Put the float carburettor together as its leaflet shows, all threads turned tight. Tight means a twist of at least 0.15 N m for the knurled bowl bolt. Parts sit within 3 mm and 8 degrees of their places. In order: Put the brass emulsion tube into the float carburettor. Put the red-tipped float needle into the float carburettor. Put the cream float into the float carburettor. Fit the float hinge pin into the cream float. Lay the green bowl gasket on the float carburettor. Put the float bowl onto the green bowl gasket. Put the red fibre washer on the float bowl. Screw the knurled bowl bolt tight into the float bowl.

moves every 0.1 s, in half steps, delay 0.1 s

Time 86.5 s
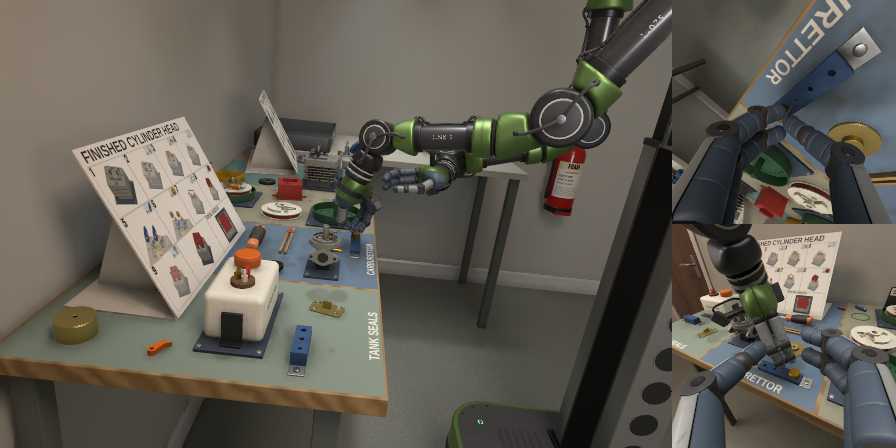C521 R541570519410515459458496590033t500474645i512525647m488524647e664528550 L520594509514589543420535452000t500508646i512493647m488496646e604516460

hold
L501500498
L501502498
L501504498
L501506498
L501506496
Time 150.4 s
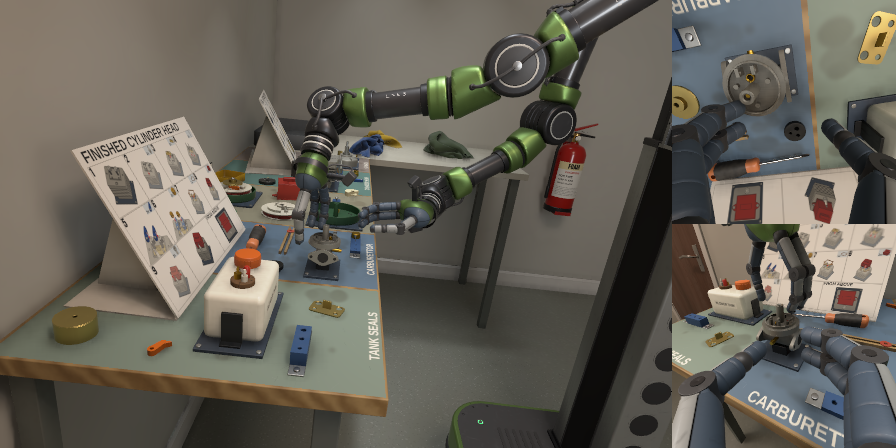C521 R526582482410515459458496590033t500474645i512525647m488524647e638527545 L494581464499600498469498405074t500546646i512455647m488455646e578496459

L506496502470496510500
L506498502478496509500
L504502501485498505500
L506502500
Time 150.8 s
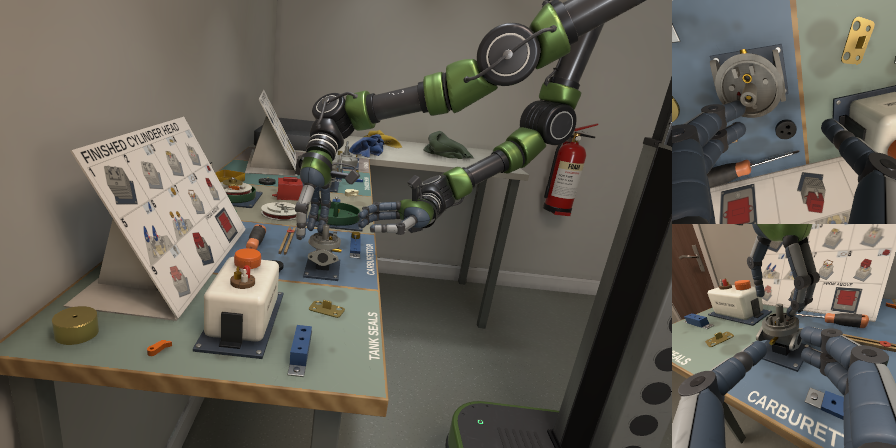C521 R526582483410515459458496590033t500474645i512525647m488524647e638527545 L494581465495598482471482406074t500546646i512455647m488455646e576492465

L507502498e472456513
Le488482504
hold
hold
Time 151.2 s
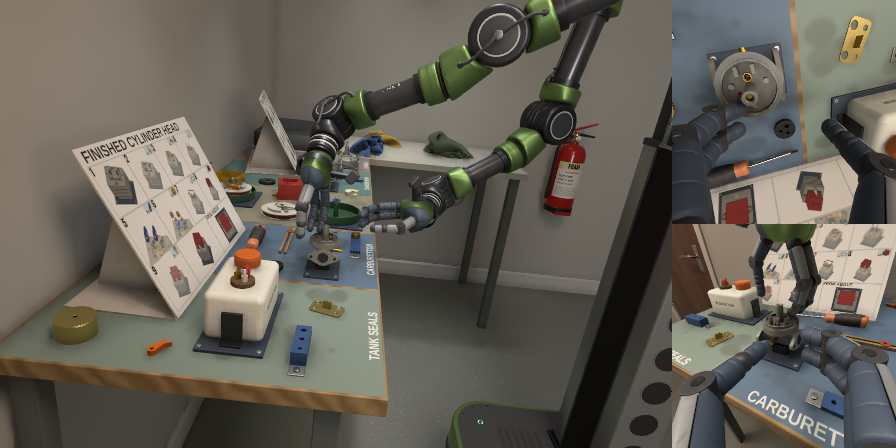C521 R526582483410515459458496590033t500474645i512525647m488524647e638527545 L494581465494598480472479406073t500546646i512456646m488455646e572485468

hold
L503502497500506500500i500498500e508514496
L500502500500512500500e520530493
L497502501500522500500
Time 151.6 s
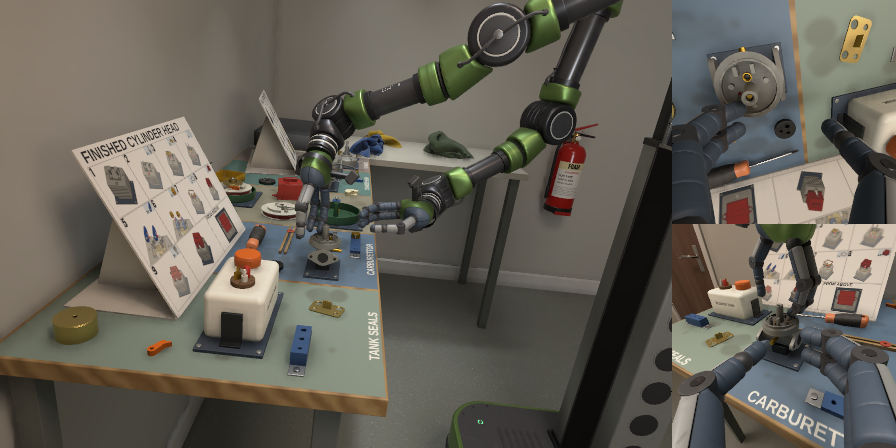C521 R526582483410515459458496590033t500474645i512525647m488524647e638527545 L493581465494598481470480407073t500546646i512456646m488455646e572485468

L496502505499530502500
L495500507499538502500
L495498509499542502500i500497501
L494498511499546502500
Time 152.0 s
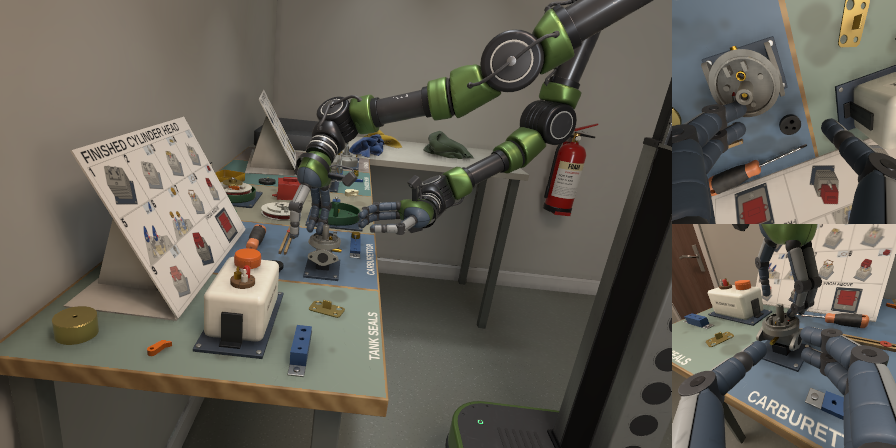C521 R526582482410515459458496590033t500474645i512525647m488524647e638527545 L492582466491598482456480412073t500546646i512456646m488455646e579495465

L493498512499546502500
L493498512499544502500
L495498513499542502500
L496498511500536500500
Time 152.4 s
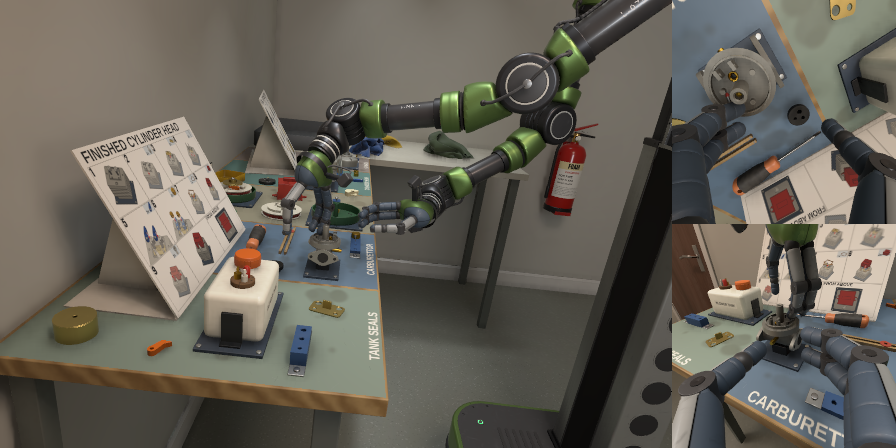C521 R526582482410515459458496590033t500474645i512525647m488524647e638527545 L490582468487598484437479425074t500546646i512455647m488455646e586503462

L496498509500532500500
L498498506500522500500
L500498504500516500500
Li500499499
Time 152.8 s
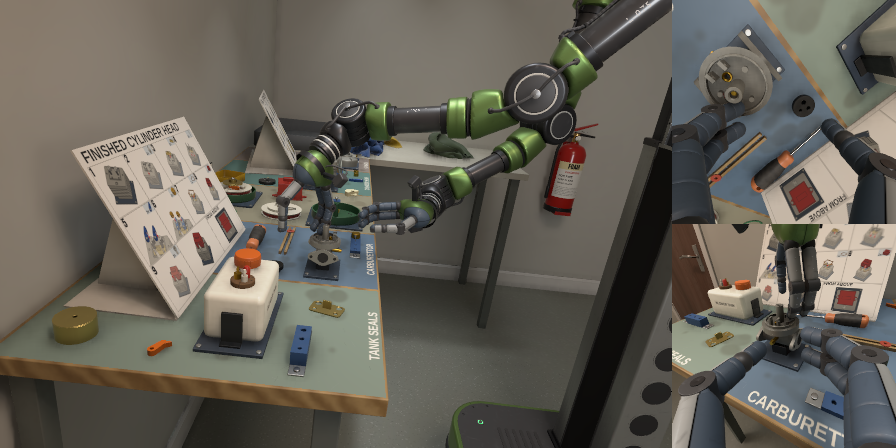C521 R526582483410515459458496590033t500474645i512525647m488524647e638527545 L489582469485598486426479436074t500546646i512454647m488455646e590507461

hold
L503498499i500500499
Li500501500
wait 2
L502496501
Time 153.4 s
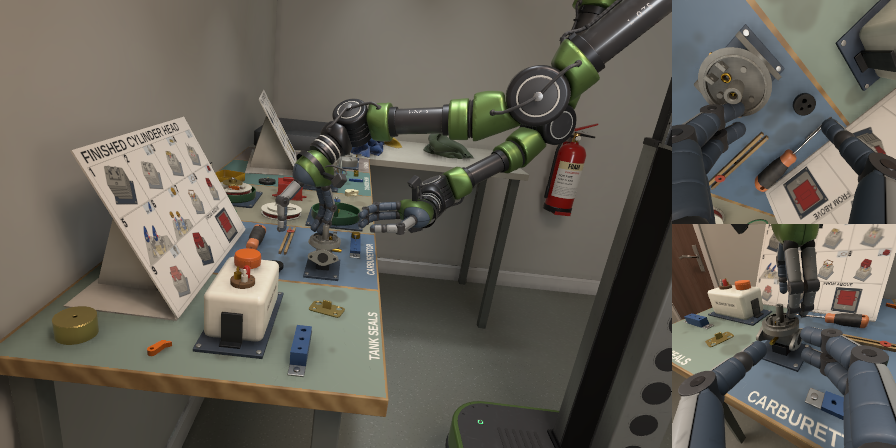C521 R526582483410515459458496590033t500474645i512525647m488524647e638527545 L489582469484598487424479439074t500546646i512455646m488455646e591507460

L504494501
L504490501
L504486501
L503482499
L503480499
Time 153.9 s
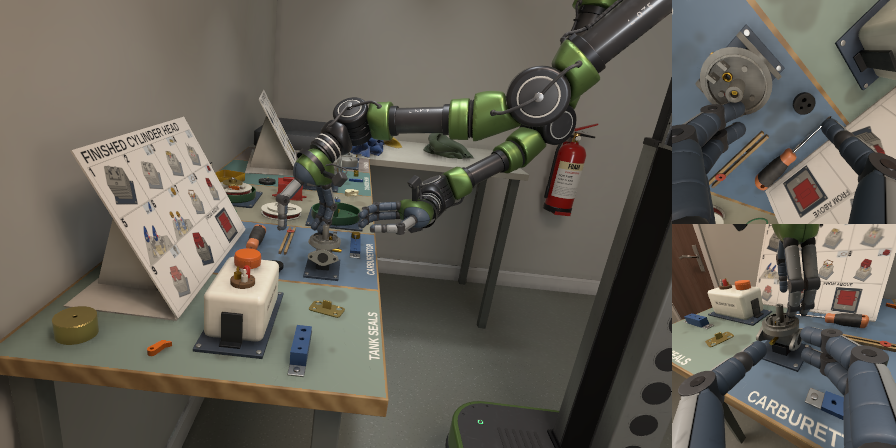C521 R526582483410515459458496590033t500474645i512525647m488524647e638527545 L490581469484598487424479438074t500546646i512455646m488455646e591508460

L503480499
L503482499
L502486501
hold
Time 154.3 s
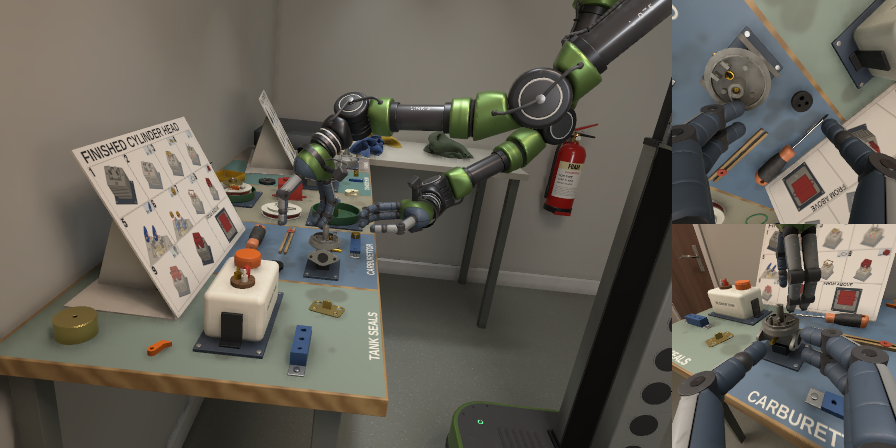C521 R526582483410515459458496590033t500474645i512525647m488524647e638527545 L490578469484598487424479438074t500546646i512455646m488455646e592508460

hold
hold
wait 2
L505498498501494503500
L506498496501488503500
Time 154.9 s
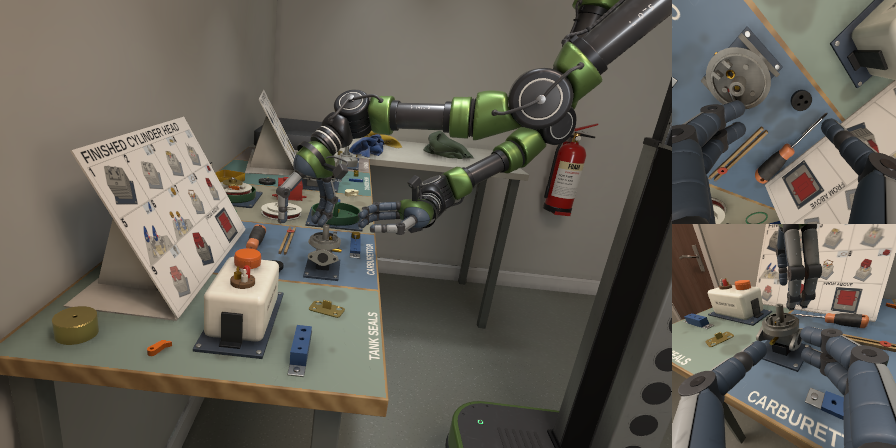C521 R526582483410515459458496590033t500474645i512525647m488524647e638526545 L490577469484598487424479439074t500546646i512455646m488455646e592509460

L508500495499476502500
L511502493500466500500
L514502492500458500500
L517504489500454500500
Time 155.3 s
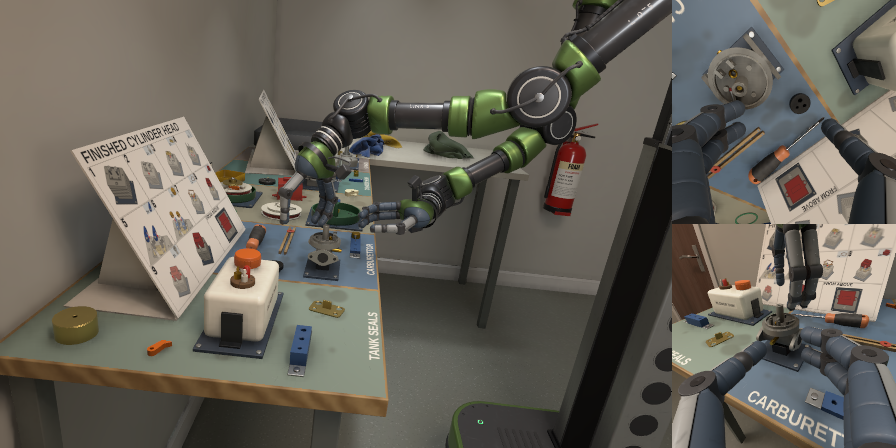C521 R526582482410515459458496590033t500474645i512525647m488524647e638526545 L490578469485598486430479431074t500546646i512455646m488455646e591507461

L517502489500452500500
L517504489500452500500
L515504489500454500500
L514504490500458500500
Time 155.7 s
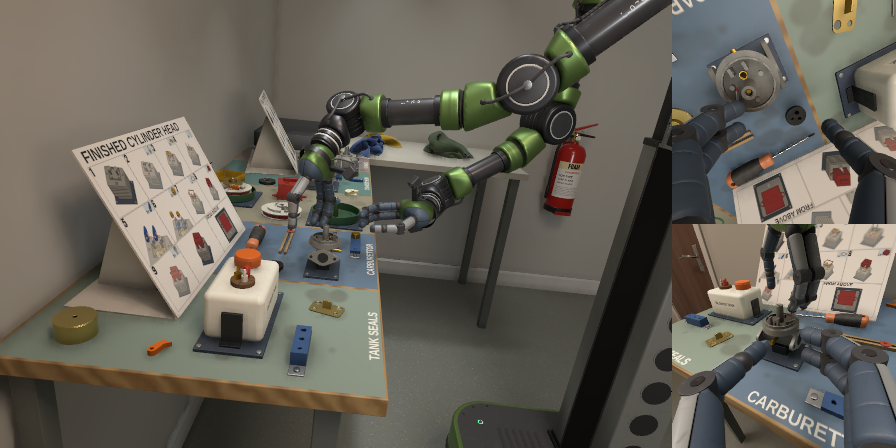C521 R526582483410515459458496590033t500474645i512525647m488524647e638526545 L492579467489598483449479416074t500546646i512455646m488455646e586503463

L514506492500464500500
L513506494500470500500
L513504494498476499500
L510502495499482497500
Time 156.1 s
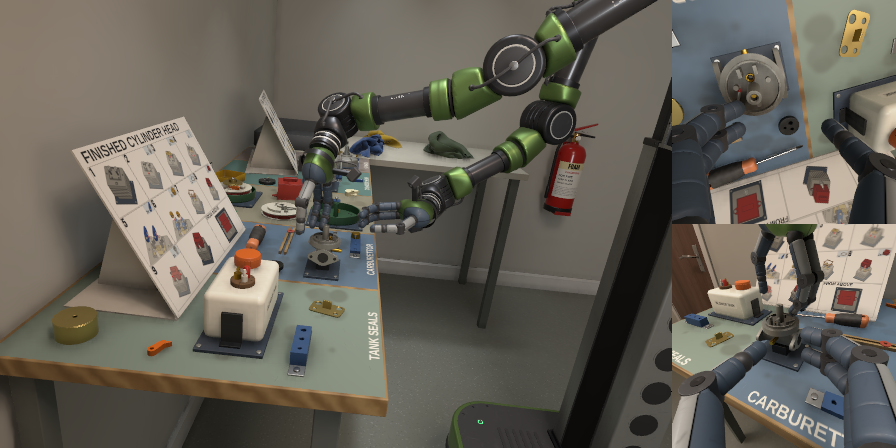C521 R526582483410515459458496590033t500474645i512525647m488524647e638527545 L494580466492598481468479408074t500546646i512455646m488455646e579495466

Le473462509
L507496498e488482504
L507498498500498500500e503504499
L507496498e503500499
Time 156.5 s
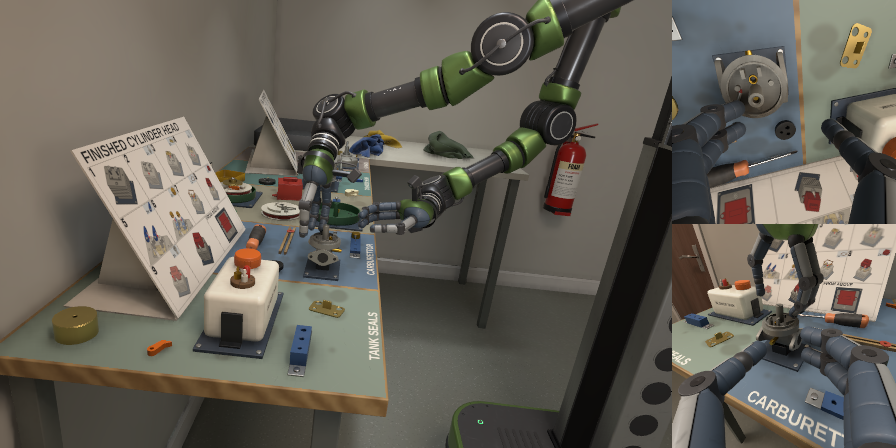C521 R526583483410515459458496590033t500474645i512525647m488524647e638527545 L495581466495598480475479406074t500546646i512455646m488455646e574489467

Le500498500
hold
hold
L502496501500506500500
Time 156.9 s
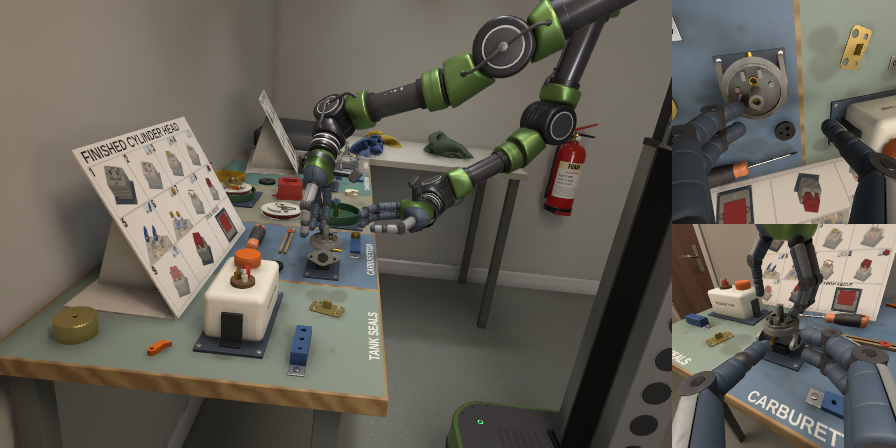C521 R526582483410515459458496590033t500474645i512525647m488524647e638527545 L495581465495598480475479405074t500546646i512455646m488455646e575489467

L502498501500512500500
L499498502500520500500
L499498504500524500500
L499498504500524500500
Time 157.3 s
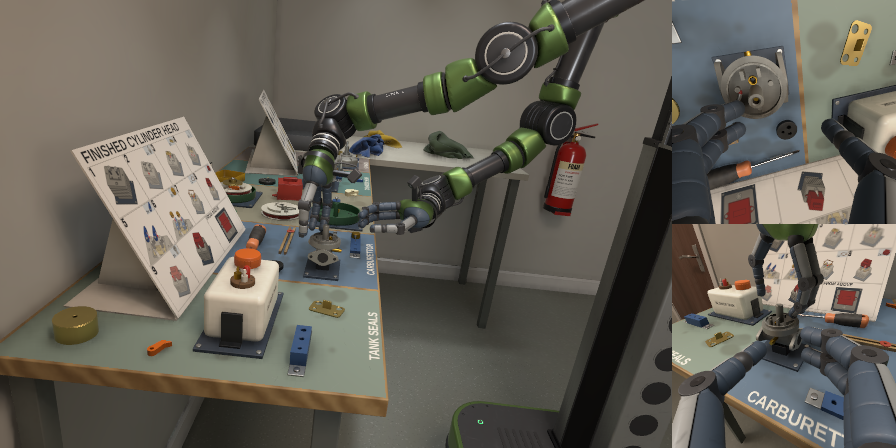C521 R526582483410515459458496590033t500474645i512525647m488524647e638527545 L495581466494598480471479407074t500546646i512455646m488455646e577493466

L499498502500522500500
hold
hold
hold
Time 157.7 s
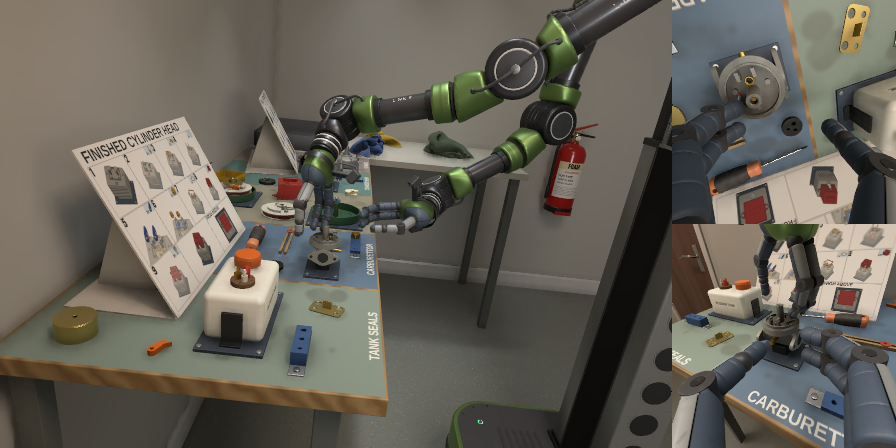C521 R526582483410515459458496590033t500474645i512525647m488524647e638527545 L494581466492598481460479411074t500546646i512455646m488455646e581498465

hold
hold
L504500501
L504502501
hold
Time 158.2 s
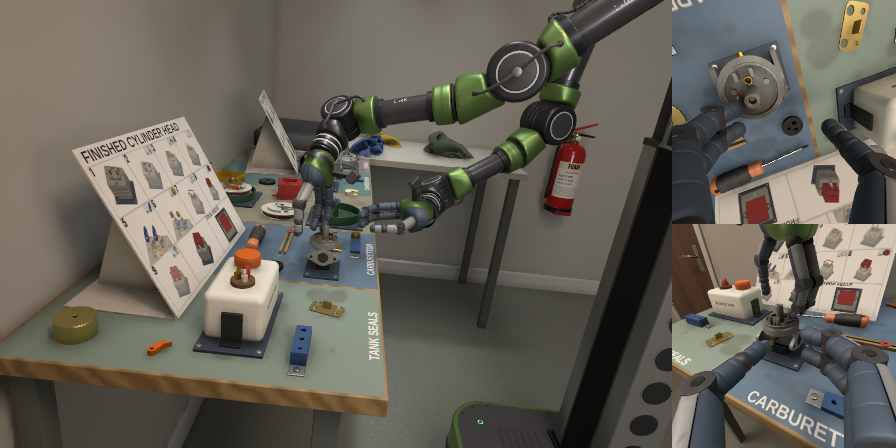C521 R526582483410515459458496590033t500474645i512525647m488524647e638527545 L494581466492598481459479411074t500546646i512455646m488455646e582499465

L502502501
hold
L503504499500502500500
L502502501499508502500
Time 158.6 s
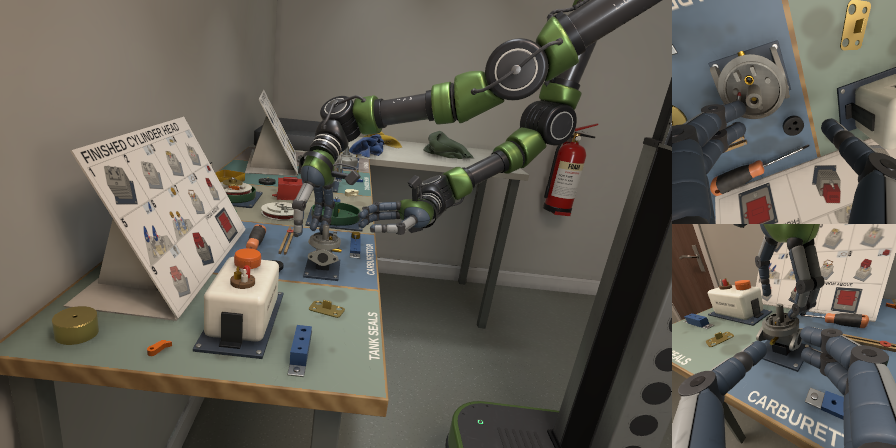C521 R526582483410515459458496590033t500474645i512525647m488524647e638527545 L494581467492598481459479411074t500546646i512456646m488455646e581498465

L499502502499516502500
L498502506499524502500
L497500507500530500500i500497501
L495500509500534500500
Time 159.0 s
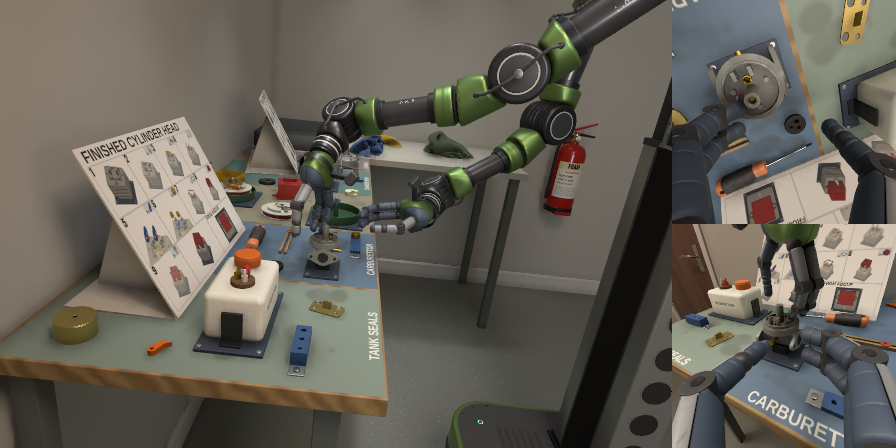C521 R526582483410515459458496590033t500474645i512525647m488524647e638527545 L493582467490598482455479413073t500546646i512457646m488455646e583500464

L495498509500536500500
L495500509499534502500i500496500
L496500509499532502500i500495500
L497500507499526502500
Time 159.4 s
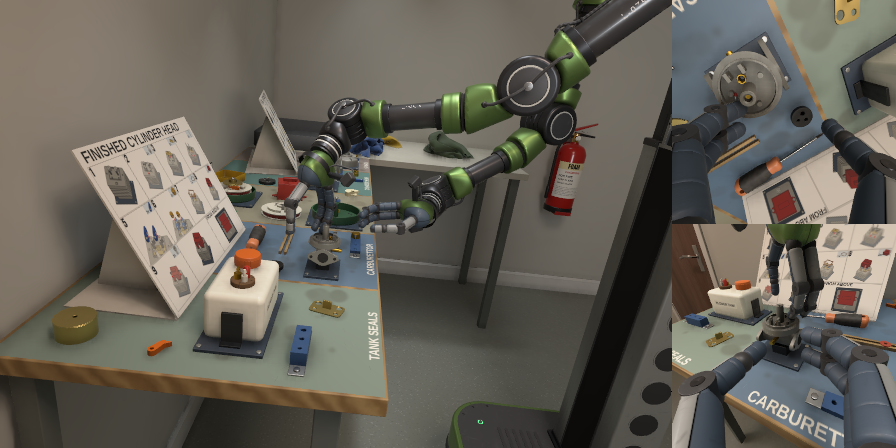C521 R526582482410515459458496590033t500474645i512525647m488524647e638527545 L492582468488598484438480424073t500546646i512457647m488455646e587504463

L498498506501522503500
Li500495500
L501498503i500495500
L502496501
